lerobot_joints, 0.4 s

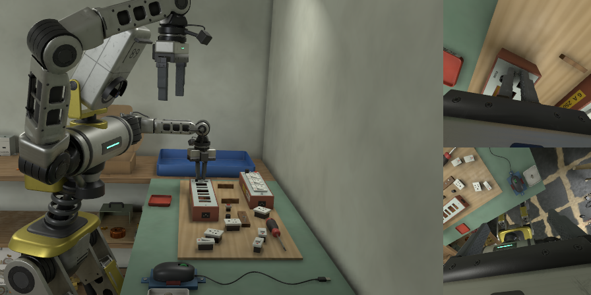R joints 162 21 -119 78 -27 109 -129, 323 -110 1291, 0 0 -100, 0 -100 0, 110. L joints 104 116 -104 103 -96 90 -69, 221 579 880, 0 0 -100, 84 55 0, 14. Torso joints 368. Base. Camera 660 -1086 1390, -20 95 -22, 97 22 5
{"right_j1.pos": 162.0, "right_j2.pos": 20.6, "right_j3.pos": -118.6, "right_j4.pos": 78.3, "right_j5.pos": -27.2, "right_j6.pos": 108.9, "right_j7.pos": -129.2, "right_grip.pos": 100, "left_j1.pos": 104.1, "left_j2.pos": 115.6, "left_j3.pos": -104.1, "left_j4.pos": 102.7, "left_j5.pos": -96.1, "left_j6.pos": 90.2, "left_j7.pos": -68.8, "left_grip.pos": 13, "t1.pos": 368.4, "forward.pos": 0.0, "left.pos": 0.0, "turn_left.pos": 0.0}

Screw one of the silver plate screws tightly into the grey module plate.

{"right_j1.pos": 162.0, "right_j2.pos": 20.8, "right_j3.pos": -118.6, "right_j4.pos": 78.6, "right_j5.pos": -27.2, "right_j6.pos": 108.7, "right_j7.pos": -129.1, "right_grip.pos": 100, "left_j1.pos": 107.6, "left_j2.pos": 116.1, "left_j3.pos": -106.1, "left_j4.pos": 102.8, "left_j5.pos": -97.4, "left_j6.pos": 91.5, "left_j7.pos": -14.1, "left_grip.pos": 13, "t1.pos": 369.7, "forward.pos": 0.0, "left.pos": 0.0, "turn_left.pos": 0.0}
